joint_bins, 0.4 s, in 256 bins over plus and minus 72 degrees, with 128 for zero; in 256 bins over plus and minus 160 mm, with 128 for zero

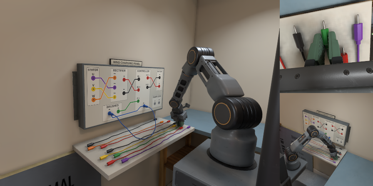R joints 33 42 104 -49 29 100, 442 -325 19, 0 -43 -90, -100 0 0, 12. Torso joints 504. Base. Camera -62 615 378, 69 -71 -15, -72 -70 3

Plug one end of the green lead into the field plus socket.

125 111 137 139 128 103 0 128 128 128 128
